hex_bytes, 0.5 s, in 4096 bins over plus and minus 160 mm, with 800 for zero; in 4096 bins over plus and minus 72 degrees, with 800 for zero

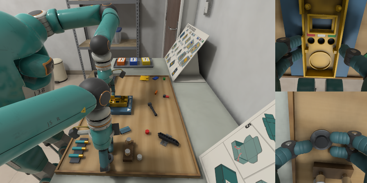R -99 412 274, 0 100 0, -14 0 99, 23, tips 0 -21 129, 12 20 130, -12 20 130. L -133 378 539, 2 100 -1, -4 -1 -100, 52, tips 0 35 145, 12 -35 146, -12 -35 146. Base. Camera 430, -1 54 84, 100 2 0

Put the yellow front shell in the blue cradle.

800800800800800800D0480080080080080080080080080080080A841800800800B3A800800800800800800800800800800800800
